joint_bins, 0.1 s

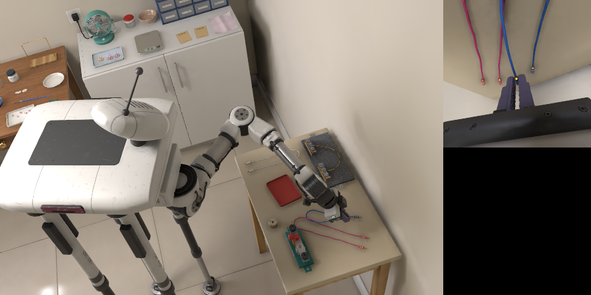R joints -66 99 99 116 -69 -62 -61, 783 76 59, 48 3 -88, -5 100 0, 8. Torso joints 598. Base. Camera 700 -922 1623, -20 64 -75, 98 12 -16

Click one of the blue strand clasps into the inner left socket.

127 135 118 128 116 122 129 0 128 128 128 128
